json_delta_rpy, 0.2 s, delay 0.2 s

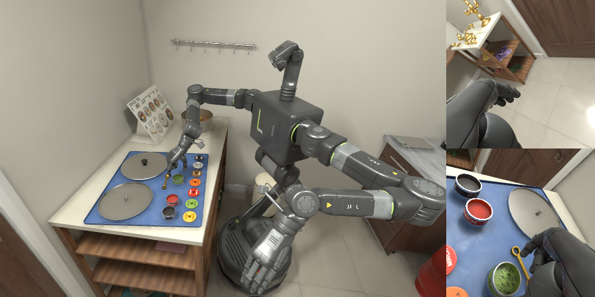R 467 -127 76, 0 1 -100, 97 24 0, 42, tips 15 8 124, 14 86 125, 6 43 74, -10 41 66, -21 40 60. L 378 453 167, 0 0 -100, -94 -34 0, 96, tips 15 12 123, 21 -106 124, 4 -106 125, -13 -107 122, -28 -104 102. Base. Camera 620 681 747, -37 -75 -55, -91 41 5

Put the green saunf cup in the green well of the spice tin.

{"right": {"position": {"x": 0.3, "y": 0.2, "z": -14.1}}}
